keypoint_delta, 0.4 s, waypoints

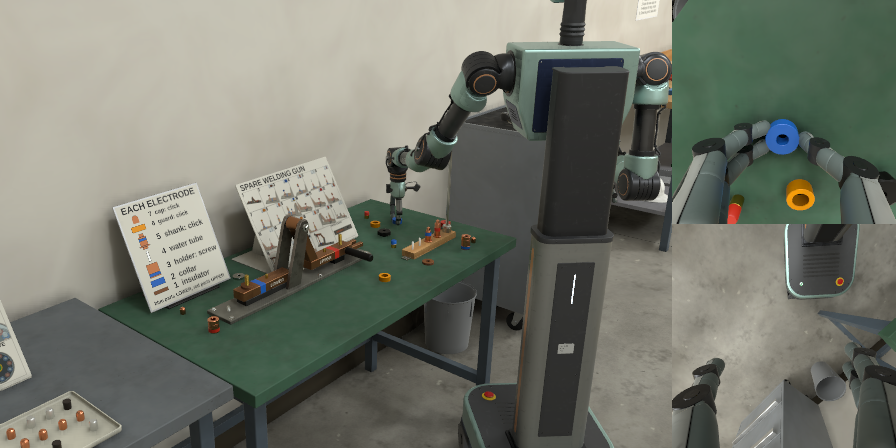R 867 794 2277, 0 100 0, -100 0 -4, 126, tips 0 -75 146, 12 74 147, -12 74 147. L 218 922 2441, 0 100 0, 7 0 -100, 29, tips 0 23 146, 12 -23 147, -12 -23 147. Base. Camera 940, 0 36 93, 100 1 0

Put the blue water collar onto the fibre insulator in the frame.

R500500500500500500500500500i500500500m500500500 L500500500499501517501501483t500487495i500510497m500510497
